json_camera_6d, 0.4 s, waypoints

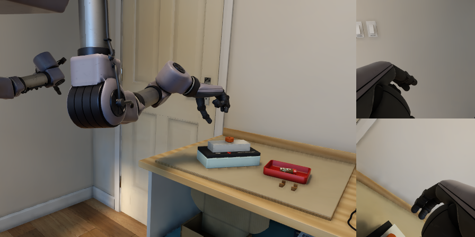R 129 -15 948, 40 84 37, 74 -53 42, 55, tips 15 12 124, 24 83 125, 5 82 126, -11 40 66, -27 38 59. L -593 -141 1307, 5 65 76, 85 37 -37, 96, tips 15 12 123, 26 -105 124, 5 -106 125, -16 -106 122, -40 -102 103. Base. Camera 1151, 5 -98 -20
{"right": {"position": [0.129, -0.015, 0.948], "rotation": [-0.545, -0.106, 0.832, 0.740, -0.528, 0.417], "gripper": 0.055, "thumb": [0.015, 0.012, 0.124], "index": [0.024, 0.083, 0.125], "middle": [0.005, 0.082, 0.126], "ring": [-0.011, 0.040, 0.066], "little": [-0.027, 0.038, 0.059]}, "left": {"position": [-0.593, -0.141, 1.307], "rotation": [0.519, -0.667, 0.534, 0.853, 0.366, -0.373], "gripper": 0.096, "thumb": [0.015, 0.012, 0.123], "index": [0.026, -0.105, 0.124], "middle": [0.005, -0.106, 0.125], "ring": [-0.016, -0.106, 0.122], "little": [-0.040, -0.102, 0.103]}, "base": [0.000, 0.000, 0.000]}

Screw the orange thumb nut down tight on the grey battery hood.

{"right": {"position": [0.125, -0.018, 0.945], "rotation": [-0.545, -0.102, 0.833, 0.731, -0.543, 0.412], "gripper": 0.055, "thumb": [0.015, 0.011, 0.124], "index": [0.024, 0.082, 0.125], "middle": [0.005, 0.083, 0.126], "ring": [-0.012, 0.040, 0.065], "little": [-0.027, 0.038, 0.059]}, "left": {"position": [-0.593, -0.141, 1.306], "rotation": [0.519, -0.667, 0.534, 0.853, 0.366, -0.373], "gripper": 0.096, "thumb": [0.015, 0.012, 0.123], "index": [0.026, -0.105, 0.124], "middle": [0.005, -0.106, 0.125], "ring": [-0.016, -0.106, 0.122], "little": [-0.040, -0.102, 0.103]}, "base": [0.000, 0.000, 0.000]}
